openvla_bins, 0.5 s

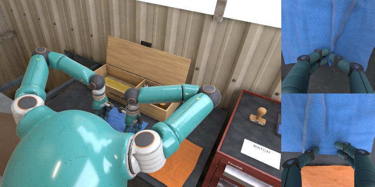R -40 196 985, -3 79 62, 55 -50 66, 39, tips 0 -30 145, 12 23 146, -12 29 146. L -202 131 1075, -2 78 62, -55 51 -66, 0, tips 0 8 143, 12 -4 145, -12 -6 144. Base. Camera 789, 2 -78 -62

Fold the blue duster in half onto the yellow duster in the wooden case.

127 123 123 128 128 128 98 128 128 128 128 128 128 128 128 128 128 128 128 128 128 128 1 128 128 128 128 129 128 128 129 127 128 128 128
